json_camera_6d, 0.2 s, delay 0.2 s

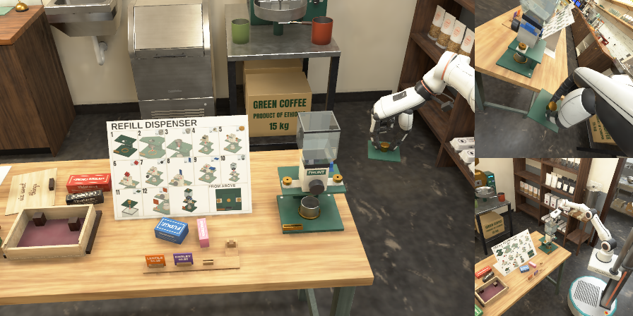R 462 -41 1344, 3 80 60, -98 -11 19, 7, tips 22 46 176, 22 85 177, 10 63 89, -15 60 80, -31 60 72. Base. Camera 940, -3 -80 -61
{"arm": {"position": [0.462, -0.041, 1.344], "rotation": [-0.213, 0.596, -0.774, -0.977, -0.106, 0.187], "gripper": 0.007, "thumb": [0.022, 0.046, 0.176], "index": [0.022, 0.085, 0.177], "middle": [0.010, 0.063, 0.089], "ring": [-0.015, 0.060, 0.080], "little": [-0.031, 0.060, 0.072]}, "base": [0.000, 0.000, 0.000]}

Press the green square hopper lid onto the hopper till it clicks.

{"arm": {"position": [0.424, -0.116, 1.260], "rotation": [-0.360, 0.570, -0.739, -0.932, -0.191, 0.307], "gripper": 0.000, "thumb": [0.023, 0.065, 0.170], "index": [0.025, 0.065, 0.170], "middle": [0.010, 0.062, 0.090], "ring": [-0.015, 0.060, 0.080], "little": [-0.031, 0.059, 0.072]}, "base": [0.000, 0.000, 0.000]}
